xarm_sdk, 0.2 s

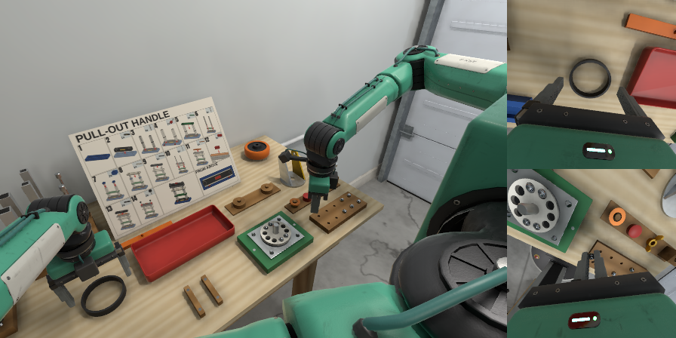R 440 -78 70, 0 -1 -100, 63 -77 1, 11. L 595 445 47, 0 -1 -100, -4 -100 1, 106. Base. Camera 103 403 598, 64 -51 -58, -64 -77 -2
right.set_servo_cartesian([439.7, -78.5, 69.9, 179.4, 0.2, 39.3])
right.set_gripper_position(83)
left.set_servo_cartesian([595.3, 445.5, 47.1, 179.4, -0.1, -2.4])
left.set_gripper_position(818)
base.move(0.0, 0.0, 0.0)

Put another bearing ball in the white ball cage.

right.set_servo_cartesian([441.6, -26.4, 81.2, 179.5, -0.1, 39.3])
right.set_gripper_position(0)
left.set_servo_cartesian([595.1, 445.7, 47.1, 179.4, -0.1, -2.4])
